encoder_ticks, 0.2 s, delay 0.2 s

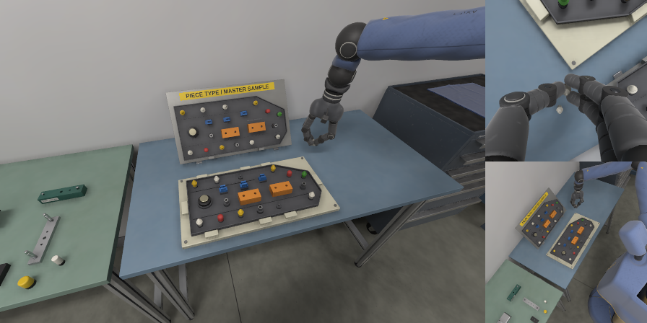R joints 116 45 -120 102 -70 15 82, 794 -306 88, 5 8 -100, 45 89 9, 0, tips 0 -12 176, 15 6 177, -15 11 179. Torso joints 639. Head -2 43. Camera 140 -9 593, 73 -2 -68, -3 -100 0
3363,2560,680,3206,1256,2220,2987,0,0,-12,176,15,6,177,-15,11,179,639,2031,2537

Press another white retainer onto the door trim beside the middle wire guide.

3351,2511,719,3284,1265,2201,3117,0,0,-9,174,15,6,176,-15,6,177,638,2030,2537
